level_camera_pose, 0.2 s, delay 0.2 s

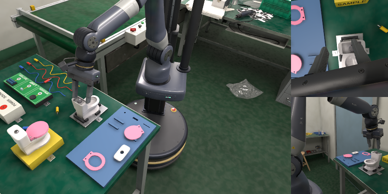R -212 565 567, -15 94 -31, -91 -1 42, 51. Base. Camera 1513, 4 69 72, 100 -6 0
R447641392485594469409499542051 B500500500

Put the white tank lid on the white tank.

R462649377503596471401500489084
